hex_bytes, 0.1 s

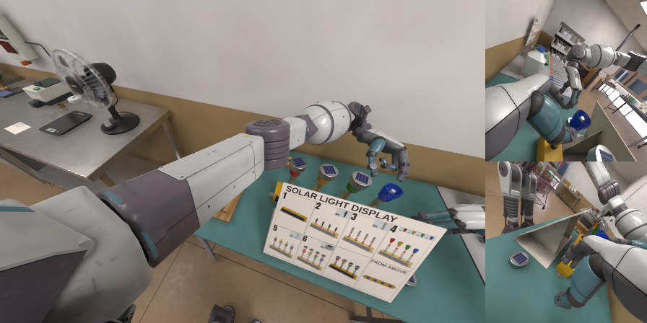R 631 546 187, -11 99 12, -98 -13 16, 72, tips 21 12 153, 34 104 154, 9 104 154. L 493 442 332, -21 43 -87, -97 0 24, 36, tips 21 -19 153, 21 -97 155, 9 -54 93. Base. Camera 690, 0 75 66, 100 0 0

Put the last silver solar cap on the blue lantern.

89D80688D7D98256B564F8008008008008008008008008007FD800807800800800B35800800800800800800800800800800800800
